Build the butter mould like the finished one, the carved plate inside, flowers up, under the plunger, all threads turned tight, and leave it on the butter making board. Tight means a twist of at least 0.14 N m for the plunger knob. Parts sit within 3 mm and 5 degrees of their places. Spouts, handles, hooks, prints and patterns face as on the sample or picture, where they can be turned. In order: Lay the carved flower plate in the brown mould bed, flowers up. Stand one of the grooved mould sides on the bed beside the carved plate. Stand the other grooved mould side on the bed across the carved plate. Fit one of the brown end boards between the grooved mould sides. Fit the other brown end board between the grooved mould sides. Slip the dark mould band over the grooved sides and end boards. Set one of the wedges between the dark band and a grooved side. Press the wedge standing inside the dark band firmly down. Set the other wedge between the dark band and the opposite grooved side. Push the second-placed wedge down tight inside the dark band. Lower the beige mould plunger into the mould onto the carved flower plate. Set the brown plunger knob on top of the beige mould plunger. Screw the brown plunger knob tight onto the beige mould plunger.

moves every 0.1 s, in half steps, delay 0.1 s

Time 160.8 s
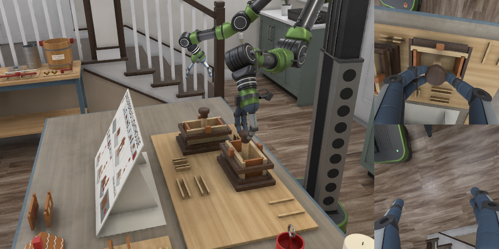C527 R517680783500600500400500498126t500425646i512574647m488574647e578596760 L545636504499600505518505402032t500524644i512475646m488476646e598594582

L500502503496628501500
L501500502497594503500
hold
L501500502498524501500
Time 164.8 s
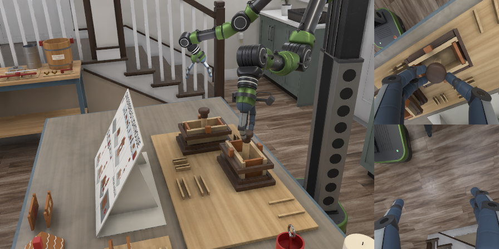C527 R517680784500600500400500498126t500425646i512574647m488574647e578596760 L545635504503600504459505409032t500525645i512473647m488477646e603599583

Lt500497499
Lt500496499m500502500
Li500506499
L503498503500498500500t500497500i500504500m500501500
L504498502501484502500t500499500i500501500
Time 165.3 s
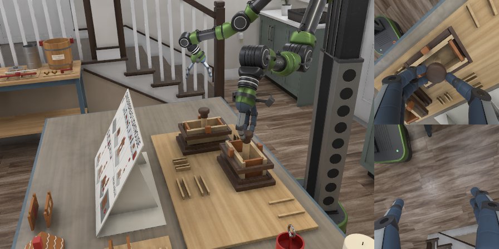C527 R517680783500600500400500498126t500425646i512574647m488574647e578596760 L545635504502600503452504412032t500525645i512473647m488477646e604599583

L503500500501464502500t500501500i500499500m500499500
L503500500501430502500t500502500i500498500m500498500
L503500500500398500500t500503500i500496500m500496500
L506498501500374500500t500503500
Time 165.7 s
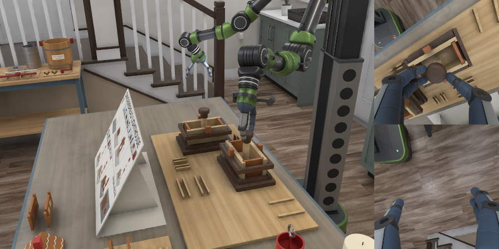C527 R517680783500600500400500498126t500425646i512574647m488574647e578596760 L545635504501600505467505406035t500526645i512472647m488476646e603598583

L506496501499362498500i500499500
L506496501497358500500
L506496501497356500500
L506496501499356498500
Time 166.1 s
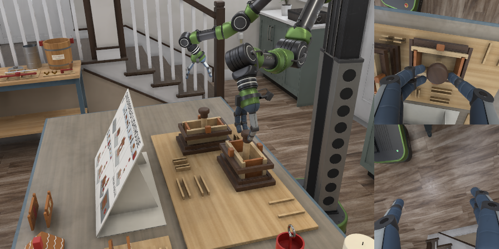C527 R517680783500600500400500498126t500425646i512574647m488574647e578596760 L545635504498600505537506407041t500530645i512470647m488473646e597593581

L506494501499356498500m500499500
L506496501500356497500
L507496502500364497500m500499500
L508494504500400497500t500501500m500499500
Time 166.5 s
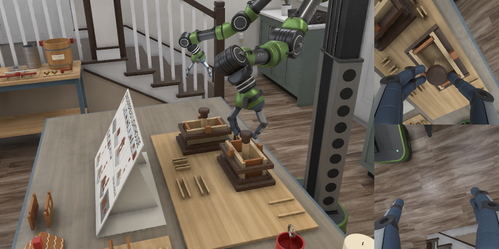C527 R517680783500600500400500498126t500425646i512574647m488574647e578596760 L545636504495600502592506461041t500530645i512470647m488472646e591581574

L508494504
hold
hold
Lm500499500
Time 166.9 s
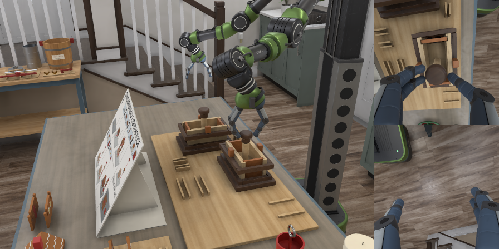C527 R517680783500600500400500498126t500425646i512574647m488574647e578596760 L546635504495600500600505502042t500530645i512470647m488471646e588571569

hold
Lt500496500i500505499m500504500
Lt500496499i500504499m500503500
L503496503499510498500t500486496i500511497m500510498
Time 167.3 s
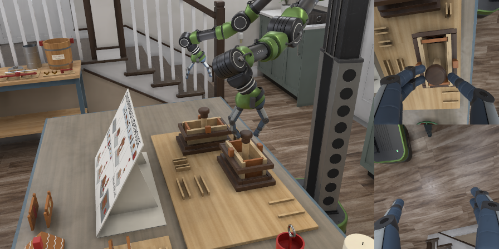C527 R517680783500600500400500498126t500425646i512574647m488574647e578596760 L546635504495600500600505503041t500530645i512471647m488471646e588571568

L503496503499548498500t500497500i500502500m500502500
L501496504499592498500t500491498i500508499m500507499
L501498504500626500500t500488496i500511497m500510497
L501498504499644498500t500489497i500510498m500508498
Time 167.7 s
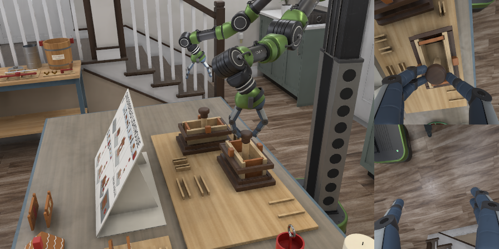C527 R517680783500600500400500498126t500425646i512574647m488574647e578596760 L546635503496600501598504483033t500525645i512474646m488475646e589575571

L503498503499650498500
L503498503497654500500t500491498i500508498m500507499
L501498502497654500500t500492498i500507498m500506499
L501498502497654500500t500493499m500505499
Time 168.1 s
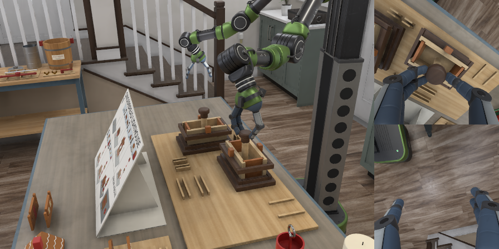C527 R517680783500600500400500498126t500425646i512574647m488574647e578596760 L545635504497600505556505418031t500524644i512475646m488476646e595590579

L501496502497652500500t500494499i500505499m500504499
L501496502496644501500t500495499m500503499
L503496500496606501500t500495499i500504499
Lt500496499i500504499m500502499
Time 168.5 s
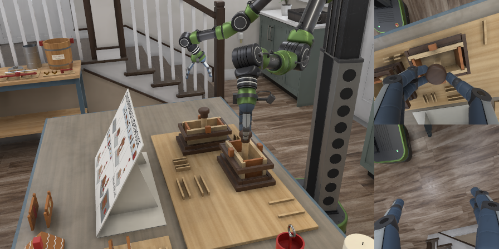C527 R517680783500600500400500498126t500425646i512574647m488574647e578596760 L545635504501600505477505403032t500525645i512475646m488476646e602598583

hold
Lt500497499i500504499
L501498502t500496499
hold
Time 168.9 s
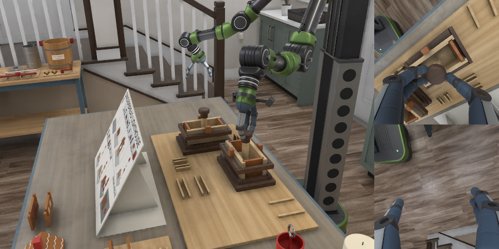C527 R517680783500600500400500498126t500425646i512574647m488574647e578596760 L545635504502600503453504412033t500525645i512475646m488476646e605599584

L501498502500498500500i500503499m500502500
L503498500500486500500t500499500i500501500m500501500
L503498500501466502500t500501500i500499500m500499500
L504498502501430502500t500502500i500498500m500498500
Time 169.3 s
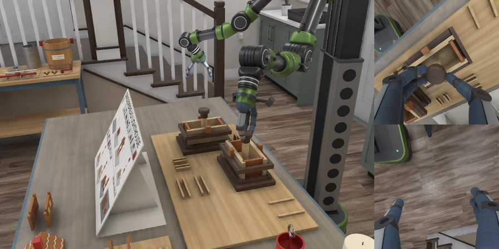C527 R517680783500600500400500498126t500425646i512574647m488574647e578596760 L545635504502600503456504410033t500525645i512474647m488475646e604599584

L504498502500398500500t500504500i500497500m500497500
L506498501500374500500t500503500
L504496499499362498500
L504496499499358498500m500499500
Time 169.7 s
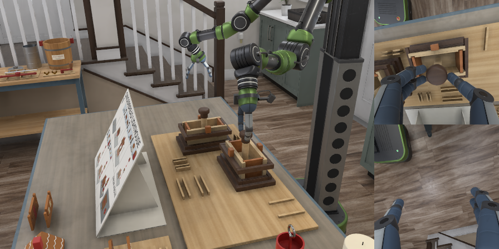C527 R517680783500600500400500498126t500425646i512574647m488574647e578596760 L545636504499600505508505400040t500529645i512472647m488472646e601597583

L504496499499356498500m500499500
L506496501499356498500t500501500i500499500m500499500
L508496501497356497500m500499500
L507496502497358497500
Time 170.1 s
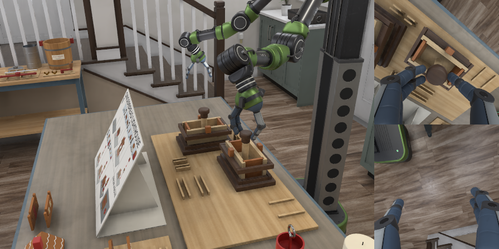C527 R517680783500600500400500498126t500425646i512574647m488574647e578596760 L545636504496600504576506436041t500530645i512471647m488471646e594587578

L508494504497364497500
L508494504500400497500
L508494504500442497500
hold
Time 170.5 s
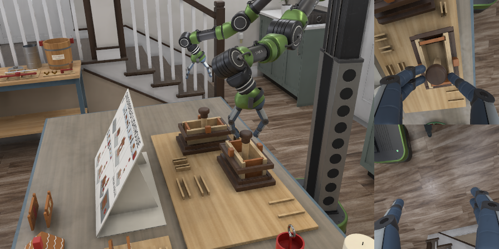C527 R517680783500600500400500498126t500425646i512574647m488574647e578596760 L546636504496600500600504497042t500530645i512471647m488471646e588573570

hold
hold
hold
L503498503498502501500t500496500i500504500m500504500
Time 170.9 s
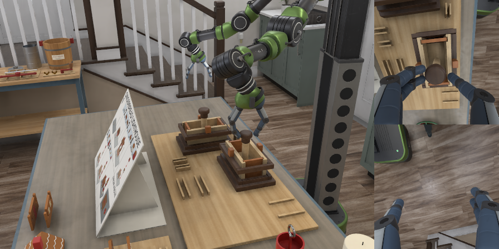C527 R517680783500600500400500498126t500425646i512574647m488574647e578596760 L546635504496600500600504503042t500530645i512471647m488471646e587570568

L503498503498510501500i500505500
L503498503498550501500t500498500i500502500m500502500
L501498502498594501500t500491497i500508498m500507498
L503498503500628500500t500491497
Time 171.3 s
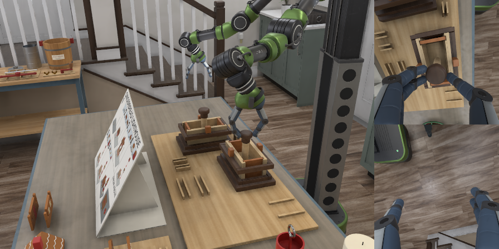C527 R517680783500600500400500498126t500425646i512574647m488574647e578596760 L546635504495600500599505490036t500527645i512474647m488474646e588573569

L503496503499644498500t500496499i500504499m500502499
L503496503499650498500t500495499i500506499m500504500
L503496503496652498500t500493499m500505500
L501496502497652500500t500492498i500507498m500506499
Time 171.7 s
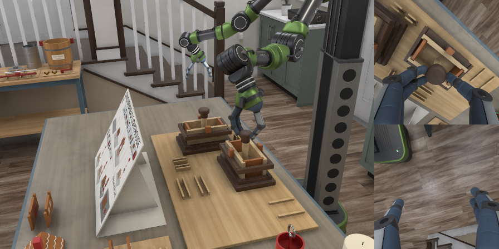C527 R517680783500600500400500498126t500425646i512574647m488574647e578596760 L545636504496600504564506423033t500525644i512475646m488476646e593587578

L501496502497652500500t500491498i500508498
L501496502496652501500m500507498
L501496502496646501500m500506498
L503496500494606502500t500493499i500507499m500505499
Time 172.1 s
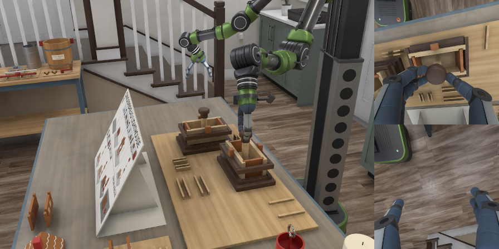C527 R517680783500600500400500498126t500425646i512574647m488574647e578596760 L545636504500600506486506401032t500525645i512475646m488477646e601597583

L503496500496562501500
Lt500494499i500506499m500504499
Lt500495499i500505499
Lt500497499i500504499m500502499
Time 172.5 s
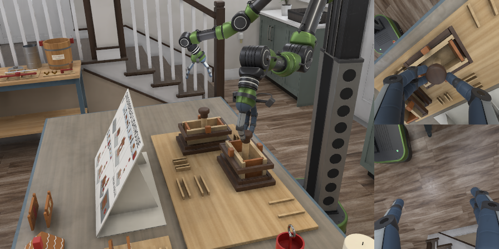C527 R517680783500600500400500498126t500425646i512574647m488574647e578596760 L545635504502600503452504412032t500525645i512475647m488476646e605599584

Lt500498499i500503499
L503498503500498500500t500498500i500502500m500501500
L503498500500484500500t500499500i500501500
L503498500500464500500t500501500i500499500m500499500
L503498500503430500500t500502500i500498500m500498500
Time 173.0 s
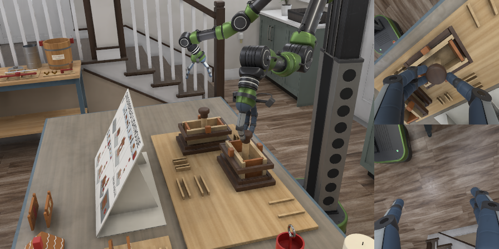C527 R517680783500600500400500498126t500425646i512574647m488574647e578596760 L545635504502600503453504412034t500526645i512474647m488476646e605599584

L504500502503396500500t500503500i500496500m500497500
L504498499500374500500t500503500m500496500
L504498499499362498500
L504496499497358500500
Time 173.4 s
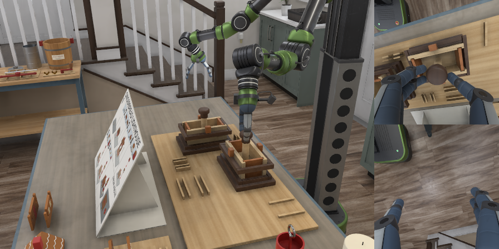C527 R517680783500600500400500498126t500425646i512574647m488574647e578596760 L545636504500600506499506400040t500529645i512471647m488473646e601597583

L506496501499356498500
L506496501497356497500
L506496501497356497500
L507496502497356497500
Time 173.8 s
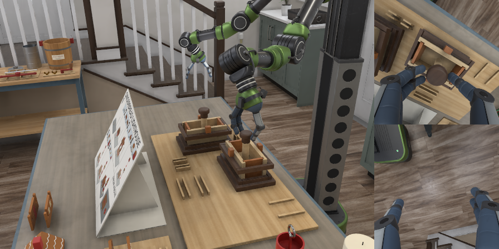C527 R517680783500600500400500498126t500425646i512574647m488574647e578596760 L545636504496600504569506428042t500530645i512470647m488471646e594588578

L508494504499362498500m500499500
L510494502500400497500
L508494504500442497500
hold
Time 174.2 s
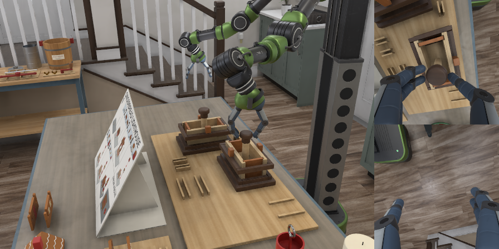C527 R517680783500600500400500498126t500425646i512574647m488574647e578596760 L545636504495600500600505493043t500530645i512470647m488471646e588574570

hold
hold
hold
Lt500496500i500505500m500504500
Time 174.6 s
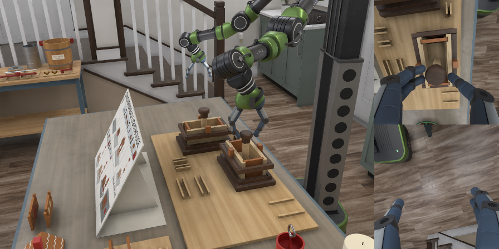C527 R517680783500600500400500498126t500425646i512574647m488574647e578596760 L546636504496600500600504504043t500530645i512470647m488470646e588571568

L503496503498510501500t500495500
L503496503498550501500t500496500m500504500
L501496502498594501500t500495499i500504499m500503500
L501496502500628500500t500493498i500506498m500505499
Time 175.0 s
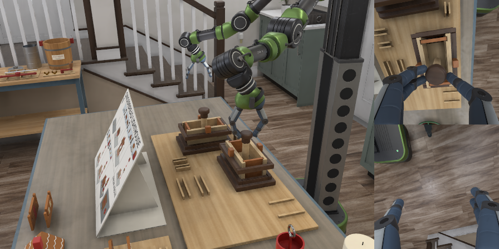C527 R517680783500600500400500498126t500425646i512574647m488574647e578596760 L546636504495600500600504497036t500527646i512474647m488474646e588573569

L503496503499644498500
L503496503499650498500t500493498i500507498m500505499
L503496503496652498500
L503496503497652500500i500506499
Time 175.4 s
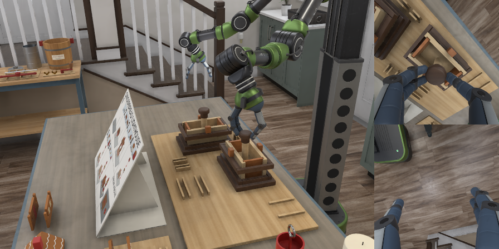C527 R517680783500600500400500498126t500425646i512574647m488574647e578596760 L545636504496600504572506431033t500525645i512475646m488475646e593587578

L503496503497652500500m500504499
L501496502496652501500t500494499i500505499
L501496502496646501500t500495499m500503499
L502496499494606502500
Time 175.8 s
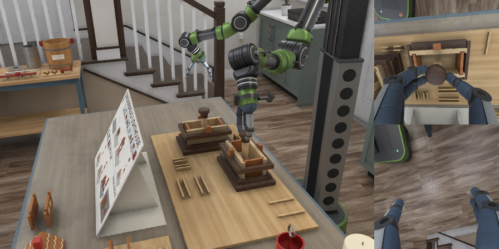C527 R517680783500600500400500498126t500425646i512574647m488574647e578596760 L545636504500600506497506400033t500525645i512475647m488476646e601597583

L502496499496562501500
Lt500495499i500504499
Lt500496499
Lm500502500
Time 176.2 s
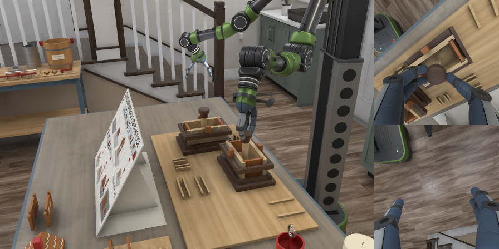C527 R517680783500600500400500498126t500425646i512574647m488574647e578596760 L545635504502600503453504412033t500525645i512475647m488476646e605599584

hold
L504498502500498500500t500497499i500503499
L504498502500484500500t500499500i500501500m500501500
L504500502500464500500t500501500i500499500m500499500
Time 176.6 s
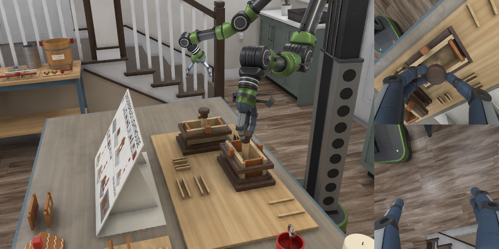C527 R517680783500600500400500498126t500425646i512574647m488574647e578596760 L545635504502600503453504412033t500525645i512475647m488475646e605599584

L504498502500430500500t500502500i500498500m500498500
L504500502502398499500t500503500i500496500m500497500
L506498501500374500500t500503500i500497500
L504496499500362500500
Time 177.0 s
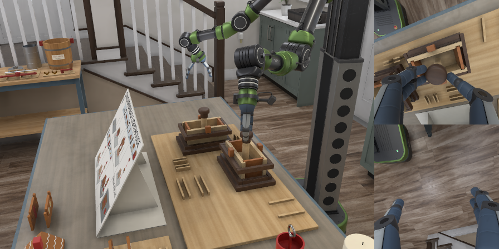C527 R517680783500600500400500498126t500425646i512574647m488574647e578596760 L545636504500600505490505401039t500528645i512472647m488473647e603598583

L506496501497358500500
L506496501499356498500
L506496501497356497500m500499500
L506496501497356497500
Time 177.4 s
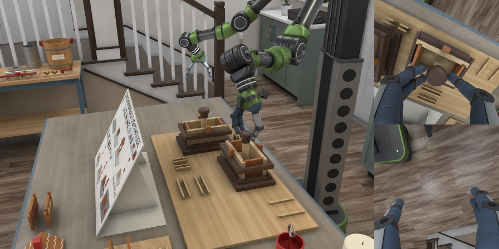C527 R517680783500600500400500498126t500425646i512574647m488574647e578596760 L545636504496600505562506422041t500530645i512471647m488472647e596591580

L507496502499356498500t500501500m500499500
L507494502499364498500
L510494502500400497500
L508494504500442497500
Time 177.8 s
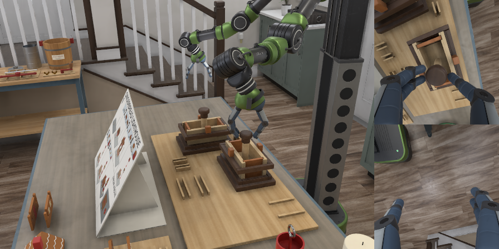C527 R517680783500600500400500498126t500425646i512574647m488574647e578596760 L545636504495600501599505487042t500531645i512471647m488471647e589577572

hold
hold
hold
hold
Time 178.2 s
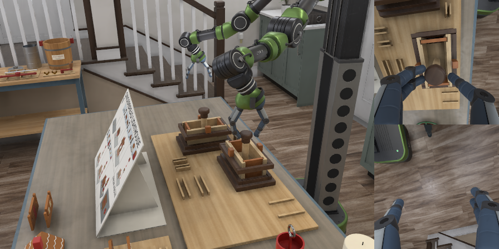C527 R517680783500600500400500498126t500425646i512574647m488574647e578596760 L546636504496600500600504504043t500531645i512471647m488471647e588571569

Lt500496500i500505500m500504500
L501496502500510500500t500495500
L500496500498550501500t500499500i500501500m500501500
L500496500498594501500t500496499i500504499m500503499
